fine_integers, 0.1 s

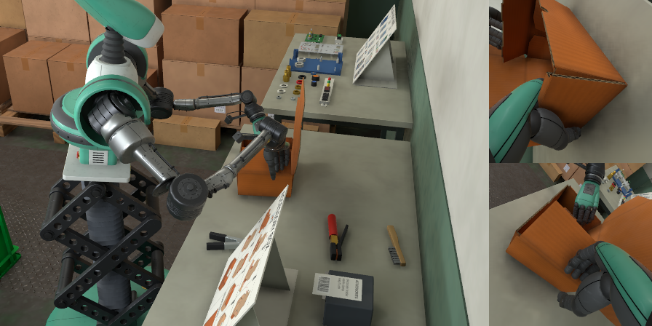R 502 -117 111, 11 -3 -99, 21 98 -1, 31, tips 15 24 124, 21 70 126, 4 69 125, -13 71 122, -28 73 109. L 562 155 18, 51 -13 -85, 17 99 -5, 5, tips 12 -29 125, 21 -48 123, 4 -49 124, -12 -52 121, -28 -54 109. Base. Camera 158 -1586 993, 15 86 -49, 99 -16 2
50241,-11748,11133,3123,30098,-313,3053,1512,2391,12406,2140,6977,12555,388,6911,12520,-1266,7088,12184,-2757,7267,10943,56178,15493,1831,1974,25854,-1226,469,1209,-2875,12478,2062,-4755,12269,398,-4933,12406,-1178,-5151,12103,-2753,-5361,10883,0,0,0

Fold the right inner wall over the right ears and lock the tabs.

50164,-9518,10398,3926,30133,-325,3113,1550,2322,12481,2145,7015,12564,379,6968,12534,-1284,7104,12140,-2750,7201,10941,56160,15221,910,2111,25865,-1495,0,1706,-5084,11851,2000,-4476,12139,462,-4699,12246,-1175,-5133,12094,-2747,-5347,10879,-4,-3,1
